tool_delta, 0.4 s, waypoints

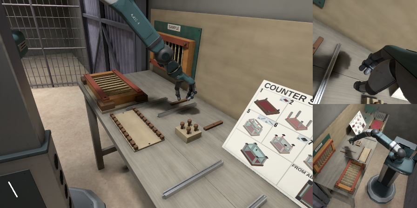R 143 383 751, 0 100 0, 98 0 20, 28, tips 15 25 124, 24 68 126, 6 68 125. Base. Camera 482, 2 49 87, 100 -3 0

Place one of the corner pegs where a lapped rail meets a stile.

R501498499500500500500t500500500i500501500m500500500 B443503429
